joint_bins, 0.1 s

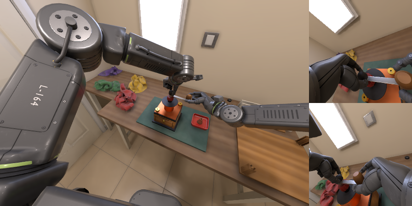R joints 119 47 -143 121 150 30 32, 545 -85 229, 22 91 -36, 97 -24 0, 18, tips 13 18 104, 13 61 105, 5 36 62, -8 34 56, -18 33 50. L joints 122 5 -123 89 86 -70 103, 569 -2 235, 0 0 -100, -93 -38 0, 11, tips 13 -22 104, 13 -55 105, 5 -36 60, -8 -34 53, -18 -33 48. Torso joints 703. Base. Camera 135 12 576, 70 13 -70, 18 -98 0

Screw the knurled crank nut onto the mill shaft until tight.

128 128 128 128 128 128 128 55 128 128 128 128 128 128 128 128 128 128 128 128 128 128 128 122 143 136 134 122 145 87 0 128 128 128 128 129 128 128 128 127 128 128 127 128 128 127 128 128 128 128
